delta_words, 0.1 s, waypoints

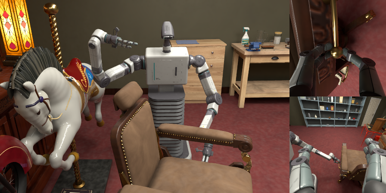R -85 291 1595, 95 20 -24, -22 -13 -97, 126, tips 0 -75 146, 12 74 147, -12 74 147. L 373 1118 1403, -29 74 -60, 25 67 70, 22, tips 0 19 145, 12 -20 147, -12 -20 147. Camera 1648, -1 38 93, 100 3 0

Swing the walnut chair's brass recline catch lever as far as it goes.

R right 0 L up 4 cw 1 tipright 1 close 18t500477489i500518492m500519493
